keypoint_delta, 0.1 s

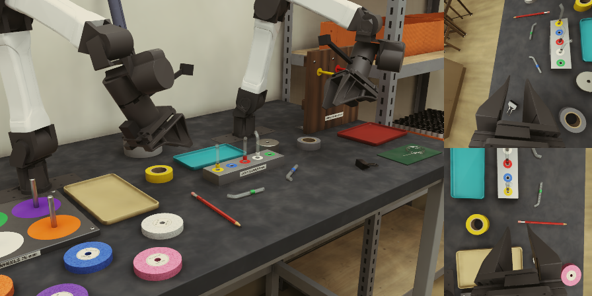R -83 297 892, 42 88 22, 73 -18 -66, 33. L 246 258 1044, -38 69 -62, -51 40 76, 31. Camera 417, 0 33 94, 100 1 0

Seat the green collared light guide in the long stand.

R541513489489498511492504513 L519485516522500478528485480
